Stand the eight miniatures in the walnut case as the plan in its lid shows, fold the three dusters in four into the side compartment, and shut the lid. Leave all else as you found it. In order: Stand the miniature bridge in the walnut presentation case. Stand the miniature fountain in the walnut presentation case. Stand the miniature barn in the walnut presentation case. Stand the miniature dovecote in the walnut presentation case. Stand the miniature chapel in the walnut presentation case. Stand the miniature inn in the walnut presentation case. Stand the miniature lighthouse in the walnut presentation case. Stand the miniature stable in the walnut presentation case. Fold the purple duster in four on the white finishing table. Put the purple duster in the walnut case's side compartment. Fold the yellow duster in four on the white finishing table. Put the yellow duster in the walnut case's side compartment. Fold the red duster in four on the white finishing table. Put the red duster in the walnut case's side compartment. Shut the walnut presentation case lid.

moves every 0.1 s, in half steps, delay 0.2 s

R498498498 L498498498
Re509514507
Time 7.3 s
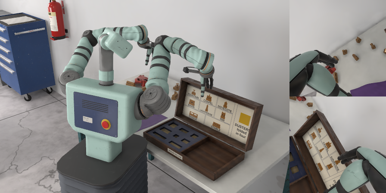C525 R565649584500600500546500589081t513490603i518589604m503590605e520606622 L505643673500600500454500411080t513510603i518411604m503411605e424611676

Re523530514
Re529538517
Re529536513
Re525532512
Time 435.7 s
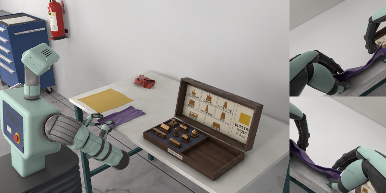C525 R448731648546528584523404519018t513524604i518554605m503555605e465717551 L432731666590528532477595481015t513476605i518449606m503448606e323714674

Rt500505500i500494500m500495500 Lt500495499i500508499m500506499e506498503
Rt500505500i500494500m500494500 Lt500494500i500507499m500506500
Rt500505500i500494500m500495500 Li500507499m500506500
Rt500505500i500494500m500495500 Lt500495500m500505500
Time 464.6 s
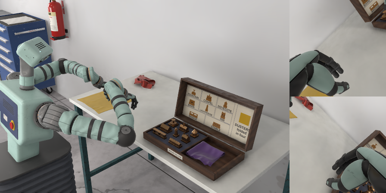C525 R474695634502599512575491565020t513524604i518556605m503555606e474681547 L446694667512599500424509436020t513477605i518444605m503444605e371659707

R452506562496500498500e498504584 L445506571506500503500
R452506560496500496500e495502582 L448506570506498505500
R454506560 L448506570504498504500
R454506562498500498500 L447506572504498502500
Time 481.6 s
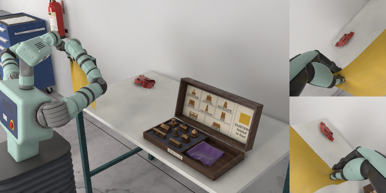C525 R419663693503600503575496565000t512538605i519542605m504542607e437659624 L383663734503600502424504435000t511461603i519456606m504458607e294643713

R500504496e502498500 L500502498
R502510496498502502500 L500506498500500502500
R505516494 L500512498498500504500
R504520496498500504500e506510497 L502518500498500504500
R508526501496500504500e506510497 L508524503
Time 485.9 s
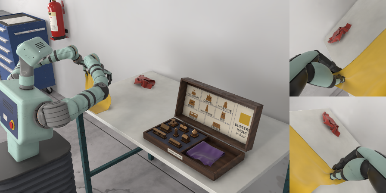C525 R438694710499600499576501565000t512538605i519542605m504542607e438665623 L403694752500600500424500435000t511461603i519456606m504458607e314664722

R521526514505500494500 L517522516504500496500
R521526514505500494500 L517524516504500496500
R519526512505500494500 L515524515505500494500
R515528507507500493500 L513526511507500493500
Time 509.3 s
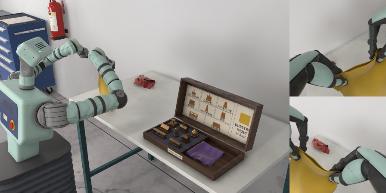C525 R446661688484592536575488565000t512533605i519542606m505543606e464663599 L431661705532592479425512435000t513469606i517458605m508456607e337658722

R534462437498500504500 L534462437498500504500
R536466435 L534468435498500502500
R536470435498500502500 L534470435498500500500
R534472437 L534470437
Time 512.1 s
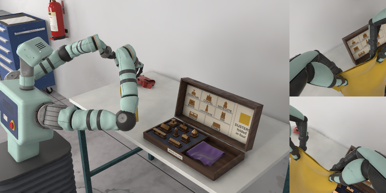C525 R484643619479592532575494565000t512533605i519542606m505543606e475659540 L470643636528593475424506435000t513469606i517458605m507457607e388631679

hold
R496496502 L494496501
R494496503 L492496503
hold
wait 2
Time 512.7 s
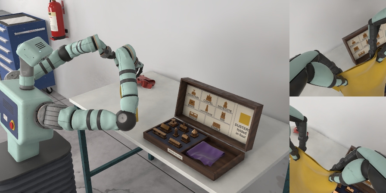C525 R484643619479592532575494565000t512533605i519542606m505543606e475659540 L469643636528593476424506435000t513469606i517458605m507457607e388631680

hold
hold
hold
hold
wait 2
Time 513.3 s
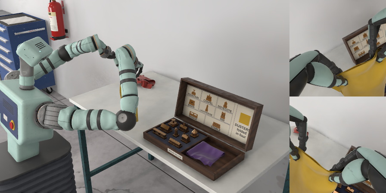C525 R484643619479592532575494565000t512533605i519542606m505543606e475659540 L469643636528593475424506435000t513469606i517458605m507457607e388631680

hold
hold
hold
hold
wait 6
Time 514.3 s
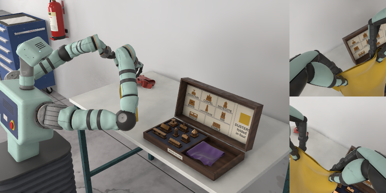C525 R484643619479592532575494565000t512533605i519542606m505543606e475659540 L469643636528593475424506435000t513469606i517458605m507457607e388631680

hold
hold
hold
hold
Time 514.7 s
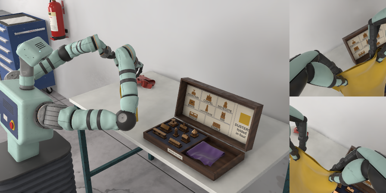C525 R484643619479592532575494565000t512533605i519542606m505543606e475659540 L469643636528593475424506435000t513469606i517458605m507457607e388631680

hold
hold
hold
hold
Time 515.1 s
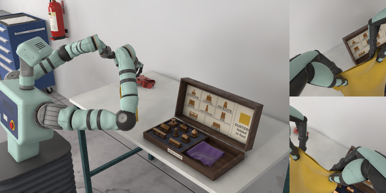C525 R484643619479592532575494565000t512533605i519542606m505543606e475659540 L469643636528593475424506435000t513469606i517458605m507457607e388631680

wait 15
B500499500
B501494500
B502485500
B504476500
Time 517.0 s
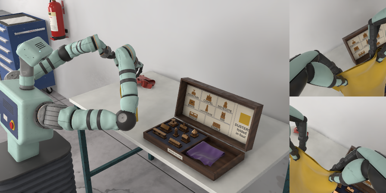C525 R484643619479592532575494565000t512533605i519542606m505543606e476659540 L469643636528593475424506435000t513469606i517458605m507457607e388631679

B505467501
B506458501
B507451501
B508445501
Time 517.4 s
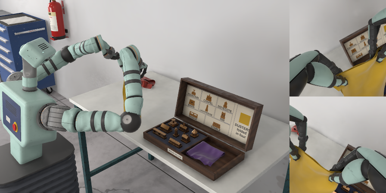C525 R493643612479593532575494566000t512533605i519542606m505543606e486659530 L478643629529593475425506435000t513469606i517458605m507457607e399631670

B509440501
B510436501
B510433501
B510432501
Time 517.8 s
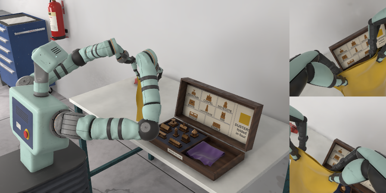C525 R512643595479592532575494566000t512533605i519542606m505543606e506659514 L497643612528593476425506434000t513469606i517458605m507457607e418631653

B510433501
B509434501
B509437501
B509441501
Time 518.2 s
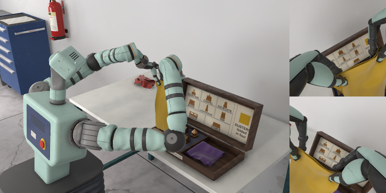C525 R535643576479592532575494566000t512533605i519542606m505543606e529659494 L520643593528593476425506434000t513469606i517458605m507457607e440631633

B508448501
B507454501
B506461501
B504470501
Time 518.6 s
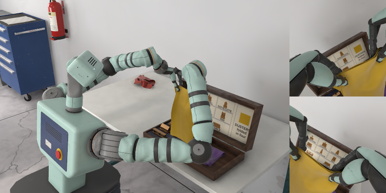C525 R554644560479592532575494566000t512533605i519542606m505543606e547659480 L539644576528593476425506434000t514469606i517458605m507457607e458631618

B503479500
B502488500
hold
hold
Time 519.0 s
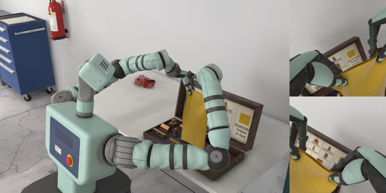C525 R563643552479592532575494566000t512533605i519542606m505543606e555659473 L548643569528593476425506434000t514469606i517458605m507457607e465631612

hold
hold
hold
hold
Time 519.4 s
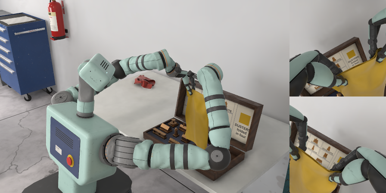C525 R562643553479593532575494566000t512533605i519542606m505543606e555659473 L547643570529593476425506434000t514469606i517458605m507457607e465631611

hold
hold
hold
hold
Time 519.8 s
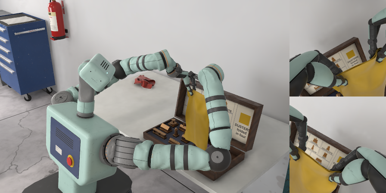C525 R563643552479592532575494566000t512533605i519542606m505543606e555659473 L548643569529593476425506434000t514469606i517458605m507457607e465631611

hold
hold
hold
hold
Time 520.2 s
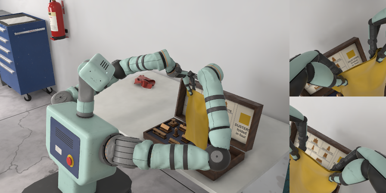C525 R563643552479592532575494566000t512533605i519542606m505543606e555659473 L548643569529593476425506434000t514469606i517458605m507457607e466631611

hold
hold
hold
hold
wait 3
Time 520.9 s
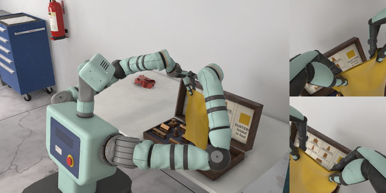C525 R563643552479592532575494566000t512533605i519542606m505543606e555659473 L548643569529593476425506434000t514469606i517458605m507457607e465631611

hold
hold
hold
hold
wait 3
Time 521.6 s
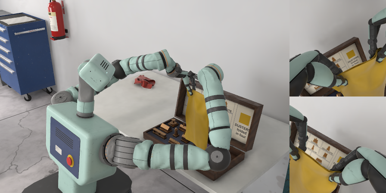C525 R563643552479592532575494566000t512533605i519542606m505543606e555659473 L548643569529593476425506434000t514469606i517458605m507457607e465631611

hold
hold
hold
hold
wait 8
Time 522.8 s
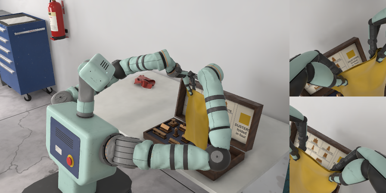C525 R563643552479592532575494566000t512533605i519542606m505543606e555659473 L548643569529593476425506434000t514469606i517458605m507457607e465631611

hold
hold
hold
hold
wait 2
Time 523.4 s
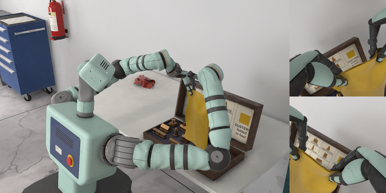C525 R563643552479592532575494566000t512533605i519542606m505543606e555659473 L548643569529593476425506434000t514469606i517458605m507457607e465631611

hold
hold
hold
hold
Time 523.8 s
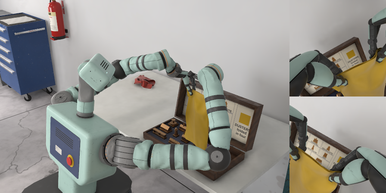C525 R563643552479592532575494566000t512533605i519542606m505543606e555659473 L548643569529593476425506434000t514469606i517458605m507457607e465631611

hold
hold
hold
hold
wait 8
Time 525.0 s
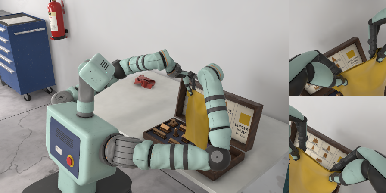C525 R563643552479592532575494566000t512533605i519542606m505543606e555659473 L548643569529593476425506434000t514469606i517458605m507457607e465631611

hold
hold
hold
hold
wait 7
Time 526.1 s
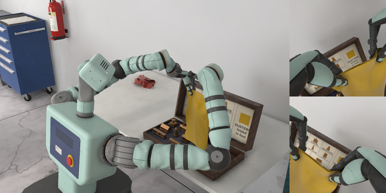C525 R563643552479592532575494566000t512533605i519542606m505543606e555659473 L548643569529593476425506434000t514469606i517458605m507457607e465631611

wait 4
R498500498 L498500498
R500506496 L500506496
R503510492 L503512494
R505514490 L505516490
R505520490498502500500 L505520488498502500500
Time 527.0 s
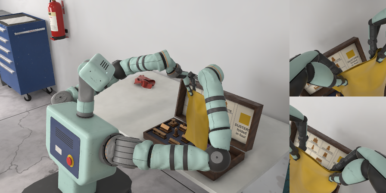C525 R563645552479592532575494566000t512533605i519542606m505543606e554661472 L548645568529593476425506434000t514469606i517458605m507457607e466632611

R507524489498502502500 L507524489
R507526487 L507524489
R507526487 L509526487498500502500
R507526487498502500500e497528494 L509526487
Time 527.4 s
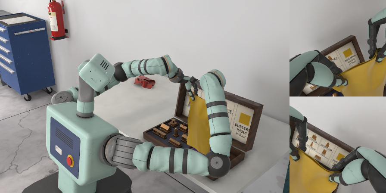C525 R565650549478592531575495566000t512533605i519542606m505543606e554665468 L551650566528593475425505434000t514469606i517458605m507457607e468635610

R507526489e496528496 L509528489
R507528493498500502500e496526498 L507528493498502502500
R508530497496500502500e498526500 L506528497
R508528501496500502500e499524506 L506530501498500502500
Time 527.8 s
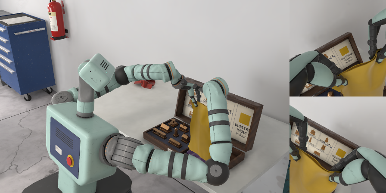C525 R568657546478593531576496565000t512533605i519542606m505543606e552671466 L553657563527593474425504434000t514469606i517458605m507457607e470639608

R506528503498500504500 L506530505498500502500
R507528507 L507528507498500502500
R509528511498500502500 L509528509
R511524513498500500500 L511524515
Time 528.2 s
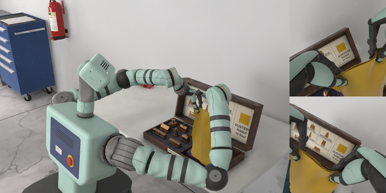C525 R570664546476593529576499565000t512533605i519542606m505543606e552676467 L555664563525593472424501435000t514469606i517458605m507457607e471643608

R515522515 L513522517
R515520517 L515522517
R514520519 L515520517
R514520519e499526528 L515518517500500500500
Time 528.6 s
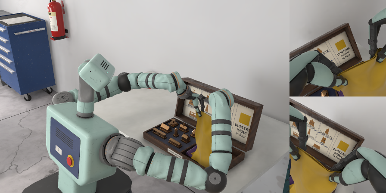C525 R574670549475593528576500565000t512533605i519542606m505543606e552680470 L559670567525593472424500435000t514469606i517458605m507457607e472648608

R515520517 L514520519
R515520517 L513520517
R513518517 L513520517
R511516515 L513518515
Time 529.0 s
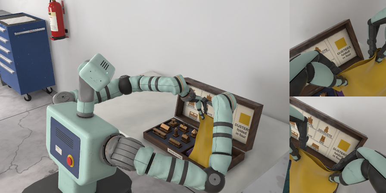C525 R578675554475593528576500565000t512533605i519542606m505543606e552685475 L563675571524593472424500435000t514469606i517458605m507457607e473651608

R511514513 L511514515
R509512511 L507512513
R505510510 L505510510
R503506508 L503506508
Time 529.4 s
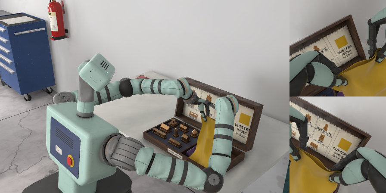C525 R581680557475593528576500565000t512533605i519542606m505543606e552687478 L566680574524593472424500435000t514469606i517458605m507457607e473654608

R501502506 L500502504
L498500502
hold
L496496500
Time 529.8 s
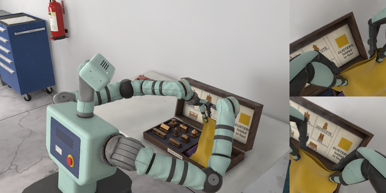C525 R582682558475593528576500565000t512533605i519542606m505543606e551688479 L568682575524593472424500435000t514469606i517458605m507457607e473655607

hold
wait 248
R496492498 L494492497
R492488495 L492488495
R489484493 L489482493
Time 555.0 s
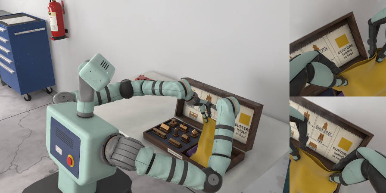C525 R582681558476593528576500565000t512533605i519542606m505543606e551688479 L568682575524593472424500435000t513469606i517458605m507457607e473655607

R485478491e502494498 L485478491
R483472486e502490496 L481474488
R481468484 L479468486
R479466484 L479464484
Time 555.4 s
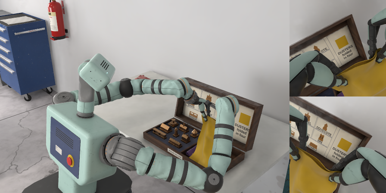C525 R580678557476593528576500565000t512533605i519542606m505543606e552686477 L566678573525593472424500435000t513469606i517458605m507457607e473652608

R479466484 L480466482
R480466482 L478466482
R480464482 L477464484
R479464484 L479464484
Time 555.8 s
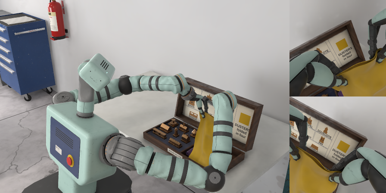C525 R577671553476593529576500565000t512533605i519542606m505543606e553680473 L562671570525593472424500435000t513469606i517458605m507457607e472648608

R479464484500500498500 L479464484
R479464484502500498500e501482492 L479464484500500498500
R479462484e501484492 L479464484
R479464484 L478462482502502498500
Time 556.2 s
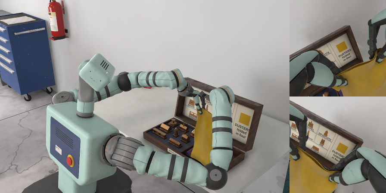C525 R573664549477593529576499565000t512533605i519542606m505543606e553675469 L558664566525593472424501435000t513469606i517458605m507457607e472644608

R479464484500500498500 L477464484
R478466482502500498500 L478466482500500498500
R476470480502500498500 L476470482500500498500
R472478477 L472478477502500498500
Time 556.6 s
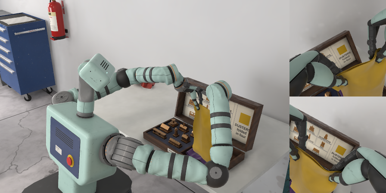C525 R569657546478593530576497565000t512533605i519542606m505543606e552669465 L554657563526593473424502435000t513469606i517458605m507457607e471639607

R468486475e492496475 L468488475
R466494475e492504477 L466494475
R466500475500500498500 L466500475
R468506475 L468506475500500498500
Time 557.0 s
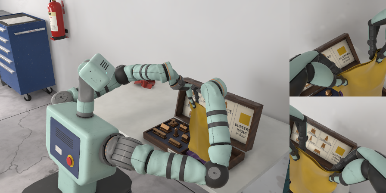C525 R563654540479593531576496565000t512533605i519542606m505543606e551667460 L548653557527593474424504435000t513469606i517458605m507457607e469635607

R470510475 L468510477
R476518482500498500500 L474520482
R481528486 L481528486
R487534493e492542495 L487534491
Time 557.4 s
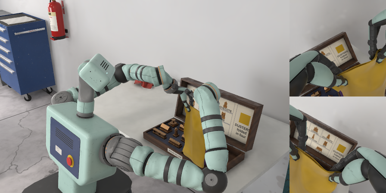C525 R557656535480593531576495565000t512533605i519542606m505543606e548670453 L542656552529592474424505435000t513469606i517458605m507457607e469634608

R494536497 L494536497
R505530509498500502500 L505530509500500502500
R517520518498500504500 L515520517498500504500
R524510524498500504500 L522512524
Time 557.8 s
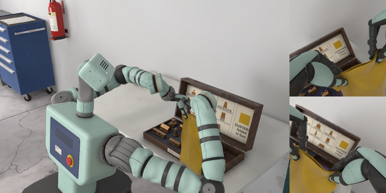C525 R555664534479593531576495565000t512533605i519542606m505543606e546678453 L541664551528592474424505435000t513469606i517458605m507457607e470638609

R526506526498500502500e513506531 L528506527498500502500
R526504526498500502500e513508533 L528502527498500502500
R528502525498500502500e513506533 L526502526498500502500
R526502524e511508533 L526504526498500502500
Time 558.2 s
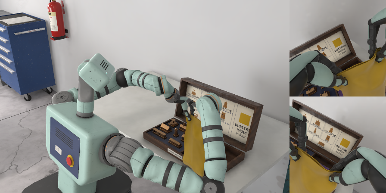C525 R561667539477593529576498565000t512533605i519542606m505543606e549679459 L547667556526593472424502435000t513469606i517458605m507457607e470642609

R526506526500502500500e509510535 L526506524
R528506527500502500500e509512535 L526504524
R526506524e507514535 L526506526
R526506524e507514535 L526506526
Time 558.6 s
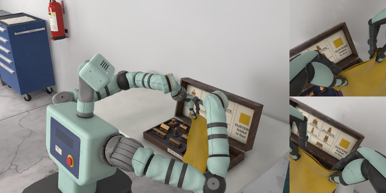C525 R568669545475593528576500565000t512533605i519542606m505543606e551680466 L553669561524593471424500435000t513469606i517458605m507457607e471645609

R526504526e505512533 L526504526
R526506526e505514537 L526508526
R524506524 L526508524
R524510524 L526510526
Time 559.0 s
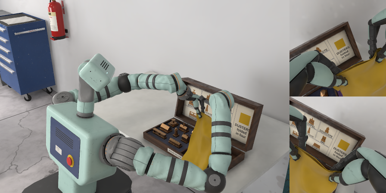C525 R575671550475593528576500565000t512533605i519542606m505543606e552682473 L560671567524593471424500435000t513469606i517458605m507457607e472648608

R524510524 L524510524
R524512524 L522510524
R522510524 L520512524
R518510522 L516512520
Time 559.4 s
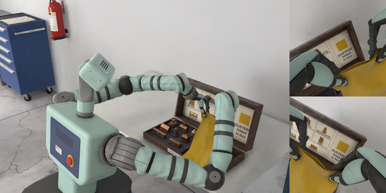C525 R581674556475593528576501565000t512533605i519542606m505543606e553684479 L566674573524593471424500435000t513469606i517458605m507457607e474650606

R515508517e499514530 L515508517
R511506513 L511506515
R509506513 L509504513
R507502509 L505502509
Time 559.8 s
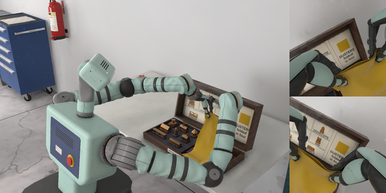C525 R585677560475593528576500565000t512533605i519542606m505543606e553686484 L571677577524593471424500435000t513469606i517458605m507457607e475652604

R503500506 L502502504
L500500504
hold
R496496500
